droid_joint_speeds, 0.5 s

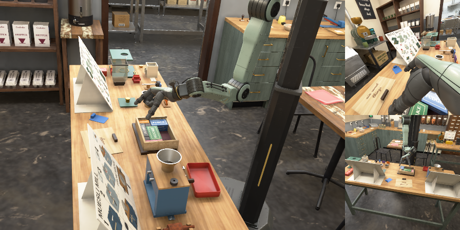R joints -61 3 110 -48 -81 115, 480 381 145, 50 52 -69, 72 -69 1, 79, tips 20 -11 148, 19 123 149, 8 52 89, -13 48 80. Torso joints 734. Base. Camera 17 1594 883, 22 -84 -50, -94 -31 11

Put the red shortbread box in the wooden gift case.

[0.27, 0.01, 0.31, 0.41, 0.17, -0.65, 0.31, 0.000, 0.000, 0.000, 0.000, 0.000, 0.000, 0.000, 0.000, 0.000, 0.000, 0.000, 0.000, 0.000, 0.000, 0.000, 0.000]
